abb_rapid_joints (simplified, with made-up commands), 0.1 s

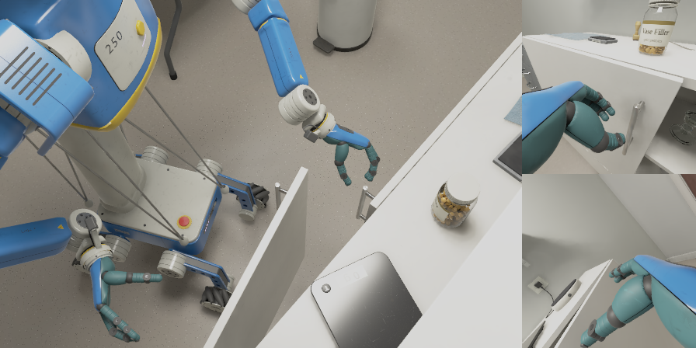R joints -38 65 -40 124 -72 -89 -142, 277 -432 877, 100 -4 -5, -4 -100 -3, 96, tips 15 -12 123, 21 106 124, 4 106 125. L joints 34 28 -59 89 -6 -51 124, 616 -1 784, 34 -59 -73, -87 -50 0, 35, tips 15 -22 124, 21 -72 125, 4 -72 125. Torso joints 631. Base. Camera 628 -607 1927, -18 43 -88, 96 29 -6
T_ROB_R: MoveAbsJ [-38.5,65.2,-39.6,124.0,-72.3,-88.6,-142.1], v10, fine, tool0;
T_ROB_R: g_MoveTo 96.0;
T_ROB_R: Set_thumb [15.0,-12.0,123.1];
T_ROB_R: Set_index [21.2,105.6,124.3];
T_ROB_R: Set_middle [4.0,106.3,125.3];
T_ROB_L: MoveAbsJ [33.6,27.7,-59.3,89.1,-5.5,-51.1,123.8], v10, fine, tool0;
T_ROB_L: g_MoveTo 34.9;
T_ROB_L: Set_thumb [15.2,-22.0,124.4];
T_ROB_L: Set_index [21.1,-72.0,125.3];
T_ROB_L: Set_middle [4.2,-71.8,125.0];
Set_torso [630.6];
Set_base [0.0,0.0,0.0];

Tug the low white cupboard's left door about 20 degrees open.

T_ROB_R: MoveAbsJ [-38.4,65.2,-39.6,123.9,-72.4,-88.6,-142.2], v10, fine, tool0;
T_ROB_L: MoveAbsJ [33.8,27.4,-59.7,88.3,-5.9,-50.8,124.5], v40, fine, tool0;
T_ROB_L: Set_thumb [15.3,-21.7,124.4];
T_ROB_L: Set_index [21.0,-72.5,125.6];
T_ROB_L: Set_middle [4.2,-71.3,125.4];
Set_base [-0.1,0.1,0.0];
